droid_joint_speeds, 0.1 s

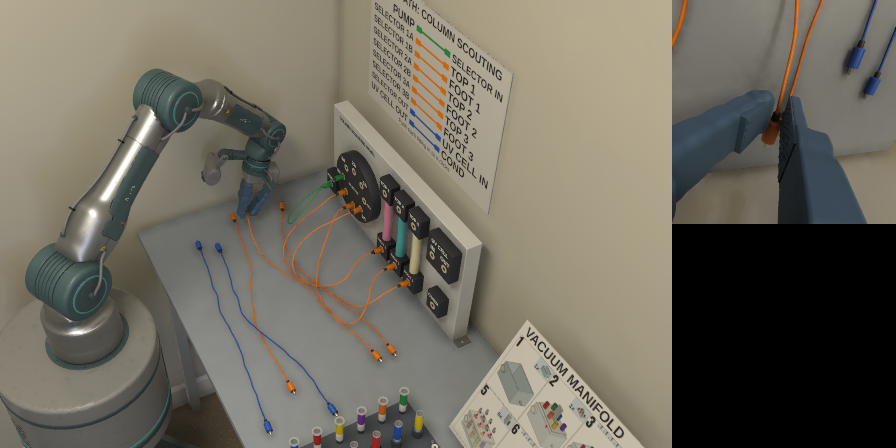R joints -17 47 89 10 60 -61, 543 193 52, -30 6 -95, -90 30 31, 11. Torso joints 161. Base. Camera -201 -1169 1451, 44 58 -69, 79 -61 0

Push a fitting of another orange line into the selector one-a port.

[0.08, -0.45, 0.55, -0.05, -0.29, 0.60, 0.99, 0.000, 0.000, 0.000, 0.00]
